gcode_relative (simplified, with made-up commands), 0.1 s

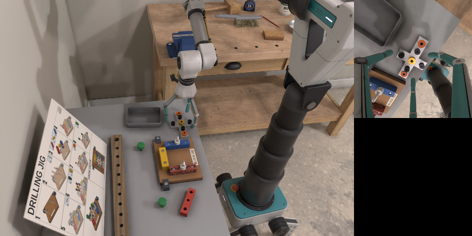R 367 -191 42, 0 0 -100, -100 8 0, 106, tips 0 -69 200, 47 28 200, -47 28 200. Camera 660 639 944, -21 -67 -72, -97 25 5

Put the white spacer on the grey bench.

G91 G1 X4.0 Y13.9 Z14.9 A0.0 B0.0 C-2.1 S83.1
M100 (thumb) 0.0 2.5 0.1
M100 (middle) 0.9 0.3 0.0
